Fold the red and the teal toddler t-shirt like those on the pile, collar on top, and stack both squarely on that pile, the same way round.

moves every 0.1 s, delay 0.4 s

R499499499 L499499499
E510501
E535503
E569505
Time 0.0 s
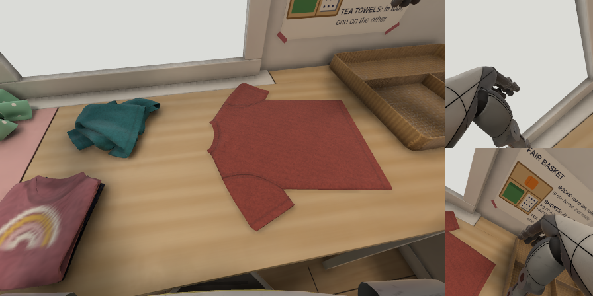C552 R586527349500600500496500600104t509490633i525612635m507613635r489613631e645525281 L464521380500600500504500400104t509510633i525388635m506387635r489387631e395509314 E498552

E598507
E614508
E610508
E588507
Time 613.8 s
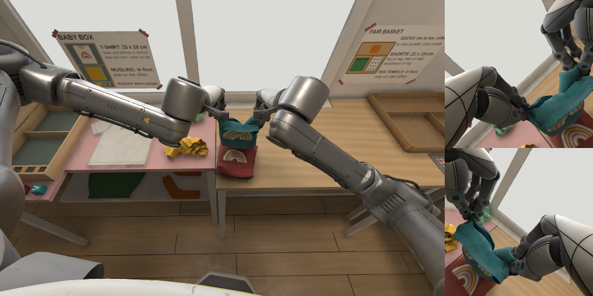C552 R530607363494599515483484597000t517541635i525554636m507555637r488551631e602607293 L497607367510598520472522406000t518452634i529440637m507451632r489448631e397547331 E509552

R499510489t507546474 L499510490498500500500t506458474
R499510489498500501500t507546474 L499510490t506458474
R499510490t507546474 L499510489499500500500t506458474
R499510490499500500500t507546474 L500510489498500500500t506458474
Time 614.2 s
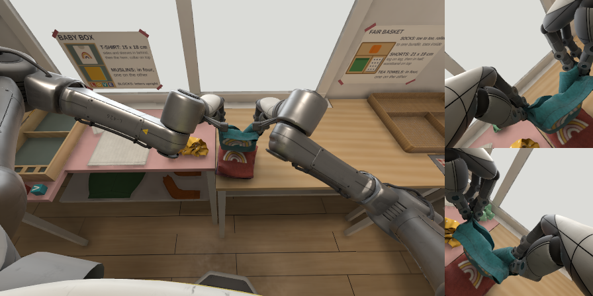C552 R529612359494599515483484597000t517541635i525554636m507555637r488551631e603610290 L497612363510598519472521406000t518452634i529440637m507451632r489448631e397551330 E509552

R499510489498500500500t507546474 L500510490t506458474
R500510490t507546474 L499510490499500501500t506458474
R500509490498500500500t507546474 L499509490498500501500t506458474
R499509490498500500500t507546474 L500509490498500500500t506458474
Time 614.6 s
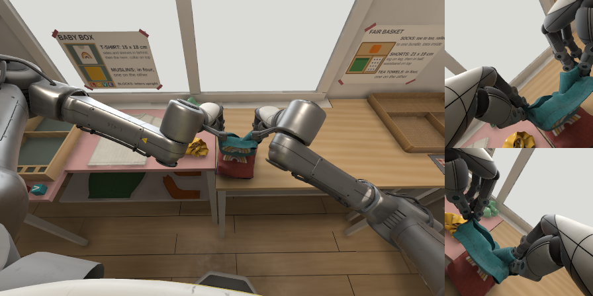C552 R529616355493599513483486598000t517541635i525554636m507555637r488551631e604613286 L496616359510598517472519406000t518452634i529440637m507451632r489448631e396555330 E509552

R499509490498500500500t507546474 L500509490497500500500t506458474e501503500
R499509490497500501500t507546474 L499509490497500501500t506458474e502501501
R500509490497500501500t507546474 L499509491497500501500t506458474
R500509491497500500500t507546474 L499509491497500500500t506458474
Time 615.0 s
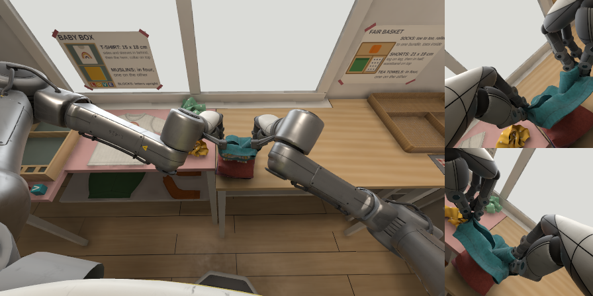C552 R529621351493599510483489598000t517541635i525554636m507555637r488551631e604616283 L496621355510599514472516405000t518452634i529440637m507451632r489448631e396558330 E509552

R500508491497500500500t507546474 L500507491497500500500t506458474
R499507492497500500500t507546474 L500507492t506458474
R499505494t507546474 L500506493498500501500t506458474
R500503495499500500500t507546474 L499503495t506458474
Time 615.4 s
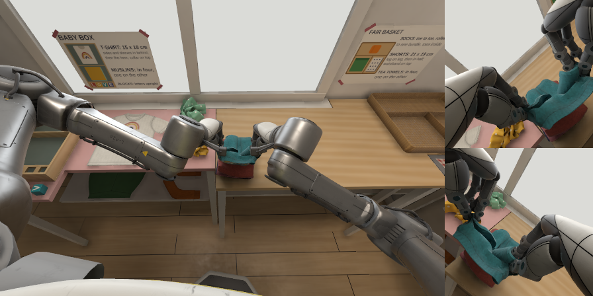C552 R528625347492600506483493598000t517541635i525554635m507555637r488551631e604618279 L495626351509599510472512405000t518452634i529440637m507451632r489448631e397560330 E509552

Rt507546474 L500501497t506458474
Rt507546474 Lt506458474
Rt507546474 Lt506458474
Rt507546474 Lt506458474
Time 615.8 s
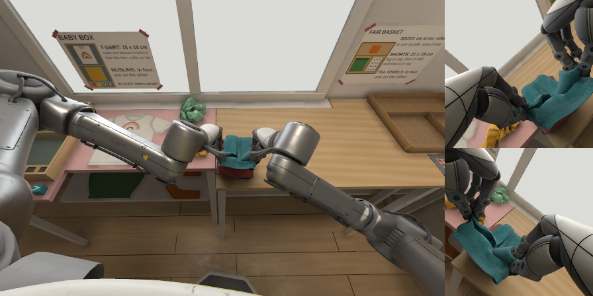C552 R528629344492600502483497599000t517541635i525554635m507555637r488551631e604620278 L495629348509599506472509404000t518452634i529440637m507451632r489448631e397563329 E509552

R500499499t507546474 Lt506458474
Rt507546474 Lt506458474
R500499499t507546474 Lt506458474
R500499500t507546474 Lt506458474
Rt507546474 Lt506458474
Rt507546474 Lt506458474
Rt507546474 Lt506458474
Rt507546474 Lt506458474
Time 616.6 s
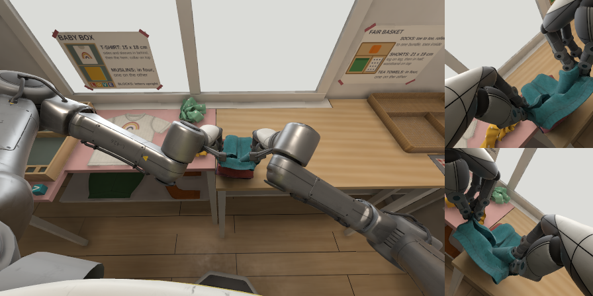C552 R528629344492600502483497599000t517541635i525554635m507555637r488551631e604620277 L495629348508599506472508404000t518452634i529440637m507451632r489448631e397563329 E509552

Rt507546474 L500498498t506458474
R500498498t507546474 Lt506458474
R501497498t507546474 L500497498t506458474
R501496498t507546474 L500496498t506458474
R500495498t507546474 L501495498t506458474
R500494498t507546474 L501495498t506458474
R500494497t507546474 L500494498t506458474
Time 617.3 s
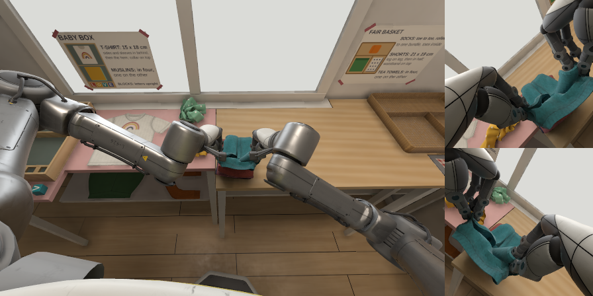C552 R528629344492600502483497599000t517541635i525554635m507555637r488551631e604620278 L495629348508599506472508404000t518452634i529440637m507451632r489448631e397563329 E509552

R500495497t507546474 L500494498t506458474
R500495498t507546474 L500495498t506458474
R500495498t507546474 L501495498t506458474
R501496498t507546474 L501496498t506458474
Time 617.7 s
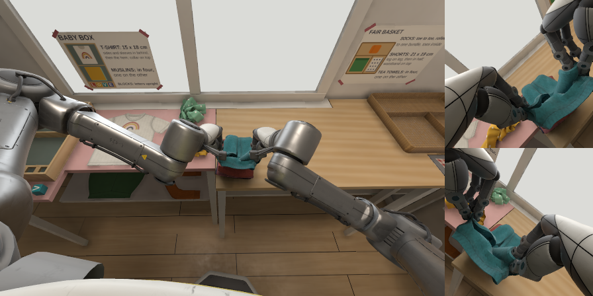C552 R528627344492600502483497599000t517541635i525554635m507555637r488551631e604619278 L495627347508599506472508404000t518452634i529440637m507451632r489448631e397562329 E509552

R501497498t507546474 L500497498t506458474
Rt507546474 L500497498t506458474
Rt507546474 Lt506458474
Rt507546474 Lt506458474
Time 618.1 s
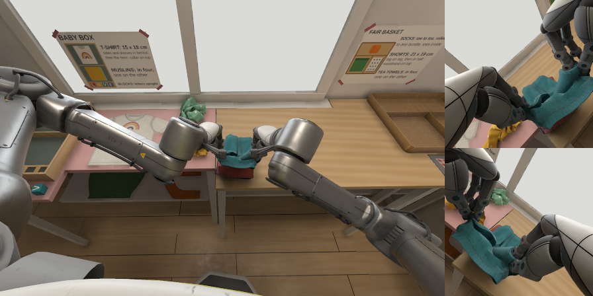C552 R528625343492600502483497599000t517541635i525554635m507555637r488551631e604619279 L495625347508599506472508404000t518452634i529440637m507451632r489448631e397561330 E509552

R500499499t507546474 Lt506458474
Rt507546474 Lt506458474
Rt507546474 Lt506458474
Rt507546474 Lt506458474
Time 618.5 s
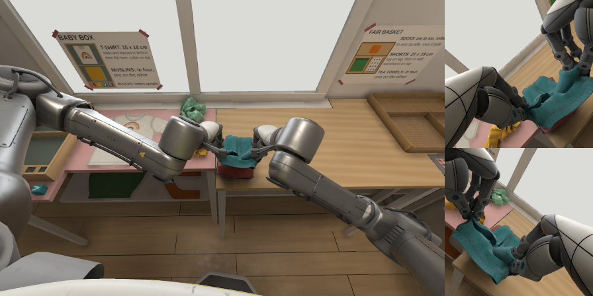C552 R528624343492600502483497599000t517541635i525554635m507555637r488551631e604619279 L495624347508599506472508404000t518452634i529440637m507451632r489448631e397560330 E509552

Rt507546474 Lt506458474
Rt507546474 Lt506458474
Rt507546474 Lt506458474
Rt507546474 Lt506458474
R500497498t507546474 L500497499t506458474
R500495498t507546474 L500495499t506458474e500494501
R500494499501500500500t507546474 L500494498t506458474e500494501
R500493499t507546474 L500494498501500500500t506458474e500495501
R500494498501500500500t507546474 L500495498t506458474
Rt507546474 L500496498501500500500t506458474
Rt507546474 L501499499t506458474
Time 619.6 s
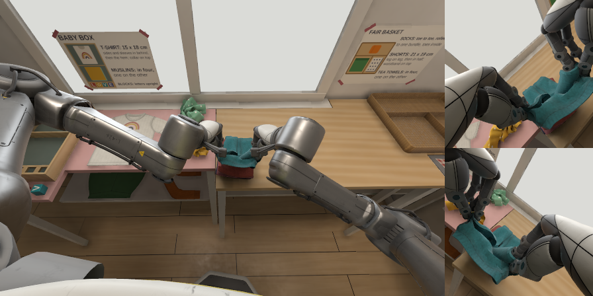C552 R528623343492600502483497599000t517541635i525554635m507555637r488551631e603619280 L495623347508599506472508404000t518452634i529440637m507451632r489448631e397559330 E509552

R501502499t507546474 L501502499499500500500t506458474
R501507499499500500500t507546474 L500507499t506458474
R501511499498500501500t507546474 L500511500499500500500t506458474
R500513500498500501500t507546474 L500513500498500500500t506458474
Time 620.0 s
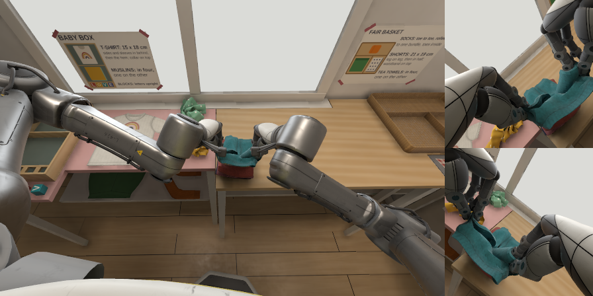C552 R528622343492600503483496599000t517541635i525554635m507555637r488551631e603618281 L495622347508599508472510405000t518452634i529440637m507451632r489448631e397558330 E509552

R500513500t507546474 L500512499498500500500t506458474
R500513500499500500500t507546474e503500497 L501512500t506458474
R500513500498500500500t507546474e503500497 L501513501499500500500t506458474
R501512501t507546474 L501513501498500500500t506458474
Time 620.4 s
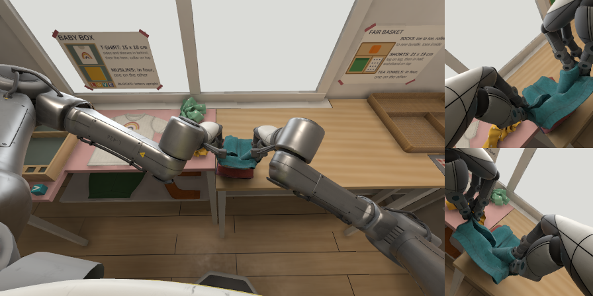C552 R528625343492600501484498599000t517541635i525554635m507555637r488551631e604619279 L495626347508599506472508404000t518452634i529440637m507451632r489448631e397560330 E509552

R501511502499500501500t507546474 L500511501498500500500t506458474
R501508503498500501500t507546474 L500508502t506458474
R501505504t507546474 L501505504498500500500t506458474
R501502507498499500500t507546474 L501502507t506458474
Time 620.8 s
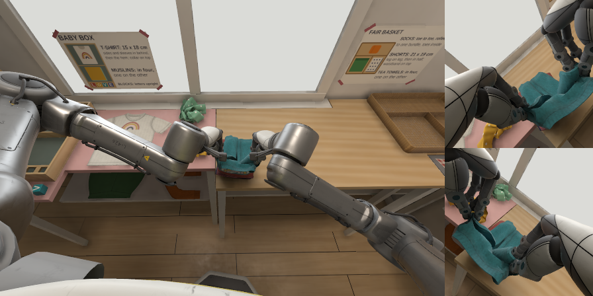C552 R528632343492600498484501599000t517541635i525554635m507555637r488551631e604620277 L495632347508600503472505404000t518452634i529440637m507451632r489448631e397564329 E509552

R502501510498500500500t507546474 L502501511498500501500t506458474e504493504
R502500513498500501500t507546474 L502500514497500501500t506458474e505490505
R502500516498500501500t507546474 L503500515497500500500t506458474e504491504
R503500516497500500500t507546474 L502500516498500500500t506458474
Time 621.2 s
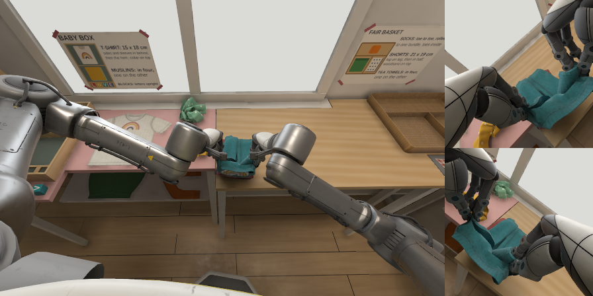C552 R528635345491599496483503599000t517541635i525554635m507555637r488551631e604620276 L496635349508600500472502404000t518452634i529440637m507451632r489448631e398565329 E509552

R503501515497500500500t507546474 L502500515498500500500t506458474
R502501515498500500500t507546474 L502500514497500500500t506457474
R502502514498500501500t507546474 L503501514497500500500t506457474
R503502514497500501500t507546474 L503502514497500500500t506457474
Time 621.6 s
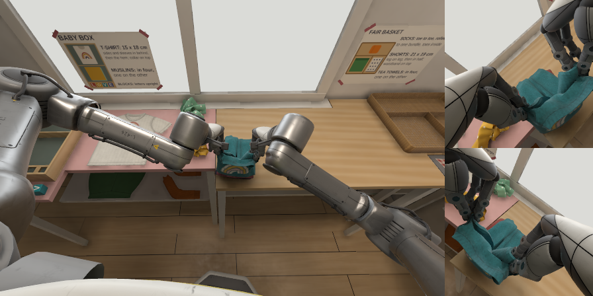C552 R529636352490599491483507598000t517541635i525554635m507555637r488551631e603618280 L496636356507600496472498404000t518452634i529440637m507451632r489448631e399562330 E509552

R503503514497500500500t507546474 L503503514497500501500t506457474
R502503514497500500500t507546474 L502503514497500501500t506457474
R502503514497500501500t507546474 L502503514497500500500t506457474
R503504513497501501500t507546474 L502504514497500500500t506457474e509496505
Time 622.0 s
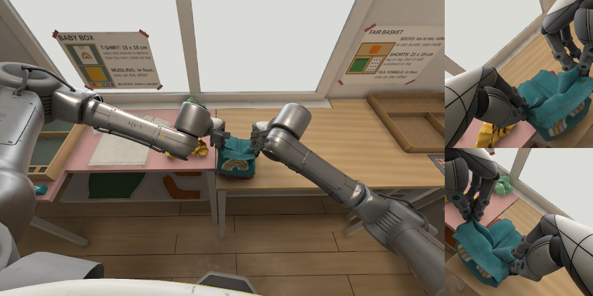C552 R530637359490599487483512598000t517541635i525554635m507555637r488551631e602616284 L497637362507599491472493404000t518452634i529440637m507451632r489448631e401560332 E509552

R503505513497501500500t507546474 L503504513497500500500t506457474e511494506
R503505513497500500500t507546474 L503504513497500501500t506457474e510496505
R503505512497500501500t507546474 L502505512497500501500t506457474
R502506511497500501500t507546474 L502506512497500500500t506457474
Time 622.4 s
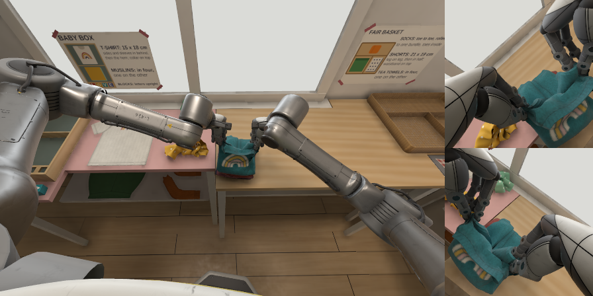C552 R531639365489598481483517597000t517541635i525554635m507555637r488551631e600613288 L498639369506599485472488405000t518452634i529440637m507451632r489448631e404559333 E509552

R502507511497500500500t507546474 L502507511497500500500t506457474
R502508511497500500500t507546474 L502508511497500501500t506457474
R503508511497500501500t507546474 L502508511497500501500t506457474
R503508511497500501500t507546474 L502508510496500500500t506457474
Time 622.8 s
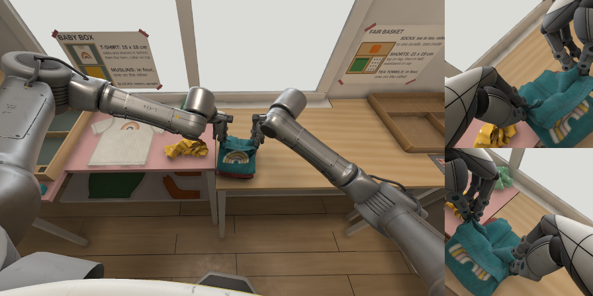C552 R532641371488596476483522596000t517541635i525554635m507555637r488551631e598611292 L499642375506598480472482406000t518452634i529440637m507451632r489448631e407557335 E509552

R502508510497500500500t507546474 L502508510496499501500t506457474
R501508509497500500500t507546474 L502508510497500501500t506457474
R502508508497500501500t507546474 L502508508497500500500t506457474
R502508507497500501500t507546474 L501508507497500500500t506457474
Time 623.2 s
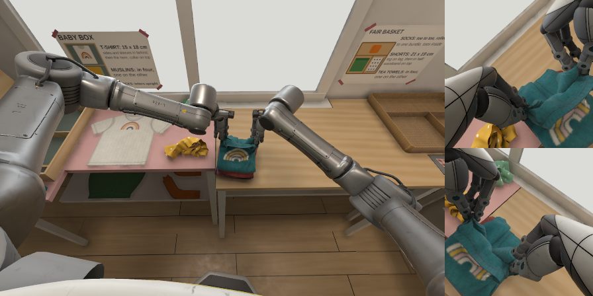C552 R533645376488595470483528595000t517541635i525554635m507555637r488551631e595609296 L500646380505597475471477407000t518452634i529440637m507451632r489448631e412557337 E509552

R501507507497501500500t507546474 L501507506498500501500t506457474
R501507507498500500500t507546474 L501506506498500501500t506457474
R501507506498500500500t507546474 L501507506498500500500t506457474
R501506505498500500500t507546474 L501507506498500500500t506457474
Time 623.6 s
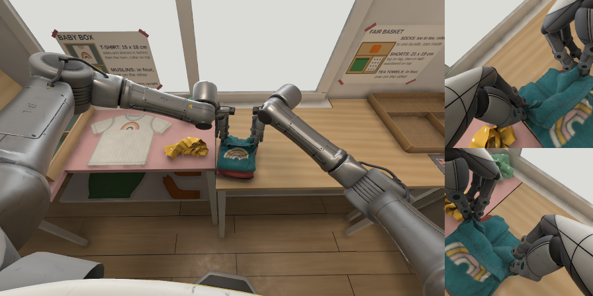C552 R533650380487593465482533593000t517541635i525554635m507555637r488551631e592607299 L500650384504595469472471408000t518452634i529440637m507451632r489448631e417559338 E509552

R501506505498500501500t507546474 L501506505498500501500t506457474e514502503
R501506504498500501500t507546474 L501506504497500501500t506457474
R501505503498500500500t507546474 L501505504t506457474
R501503502498500500500t507546474 L500503503499500500500t506457474
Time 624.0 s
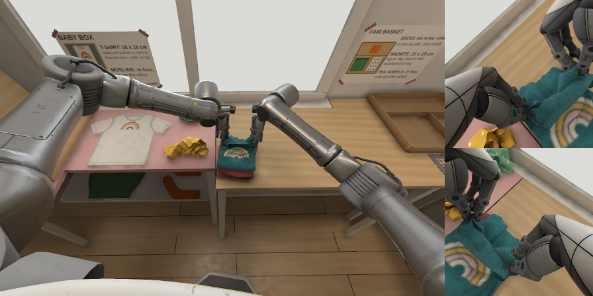C552 R534653383487591461482537591000t517541635i525554635m507555637r488551631e589605302 L501653387504594465472467410000t518452634i529440637m507451632r489448631e420560339 E509552

R500502501t507546474 L500502501499500500500t506457474
R500501500t507546474 Lt506457474
Rt507546474 Lt506457474
Rt507546474 Lt506457474
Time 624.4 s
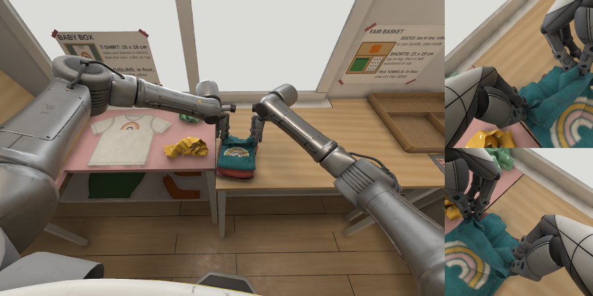C552 R534656385486589457482540590000t517541635i525554635m507555637r488551631e586603304 L501656389503592461472464411000t518452634i529440637m507451632r489448631e424561340 E509552

Rt507546474 Lt506457474
Rt507546474 Lt506457474
Rt507546474 Lt506457474
Rt507546474 Lt506457474
Rt507546474 Lt506457474
Rt507546474 Lt506457474
Rt507546474 Lt506457474
Rt507546474 Lt506457474
Rt507546474 Lt506457474
Rt507546474 Lt506457474
Rt507546474 Lt506457474
Rt507546474 Lt506457474
Rt507546474 Lt506457474
Rt507546474 Lt506457474
Rt507546474 Lt506457474
Rt507546474 Lt506457474
Rt507546474 Lt506457474
Rt507546474 Lt506457474
Rt507546474 Lt506457474
Rt507546474 Lt506457474
Rt507546474 Lt506457474
Rt507546474 Lt506457474
Rt507546474 Lt506457474
Rt507546474 Lt506457474
Rt507546474 Lt506457474
Rt507546474 Lt506457474
Rt507546474 Lt506457474
Rt507546474 Lt506457474
Rt507546474 Lt506457474
Rt507546474 Lt506457474
Rt507546474 Lt506457474
Rt507546474 Lt506457474
Rt507546474 Lt506457474
Rt507546474 Lt506457474
Rt507546474 Lt506457474
Rt507546474 Lt506457474
Rt507546474 Lt506457474
Rt507546474 Lt506457474
Rt507546474 Lt506457474
Rt507546474 Lt506457474
Rt507546474 Lt506457474
Rt507546474 Lt506457474
Rt507546474 Lt506457474
Rt507546474 Lt506457474
Rt507546474 Lt506457474
Rt507546474 Lt506457474
Rt507546474 Lt506457474
Rt507546474 Lt506457474
Rt507546474 Lt506457474
Rt507546474 Lt506457474
Rt507546474 Lt506457474
Rt507546474 Lt506457474
Rt507546474 Lt506457474
Rt507546474 Lt506457474
Rt507546474 Lt506457474
Rt507546474 Lt506457474
Rt507546474 Lt506457474
Rt507546474 Lt506457474
Rt507546474 Lt506457474
Rt507546474 Lt506457474
Rt507546474 Lt506457474
Rt507546474 Lt506457474
Rt507546474 Lt506457474
R500500499t507546474 L500500499t506457474
R500502500t507546474 L500502499t506457474
R500503500t507546474 L500503500501500500500t506457474
R501503500501500500500t507546474 L500504501t506457474
R501503500t507546474 L500504500t506457474
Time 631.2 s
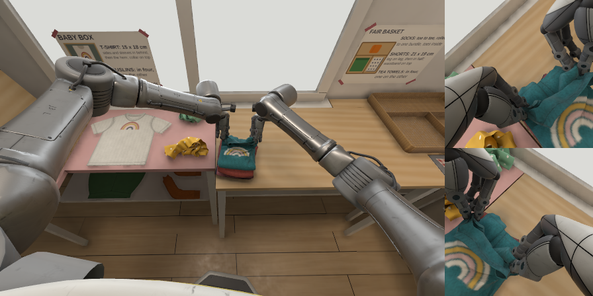C552 R534657386486589457482540590000t517541635i525554635m507555637r488551631e585603304 L501657390503592461472463411000t518452634i529440637m507451632r489448631e426562340 E509552

R501504500501500499500t507546474 L501504500501500500500t506457474m498507496
R500502500t507546474 Lt506457474
R500500500501500500500t507546474 L500500499t506457474
Rt507546474 Lt506457474
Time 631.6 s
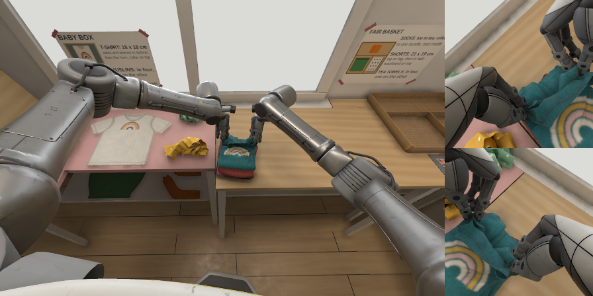C552 R534658386486589457482540590000t517541635i525554635m507555637r488551631e584603304 L501658390503592461472464411000t518452634i529440637m507451632r489448631e426563340 E509552

Rt507546474 Lt506457474
R501499498t507546474 Lt506457474
Rt507546474 Lt506458474
Rt507546474 Lt506458474
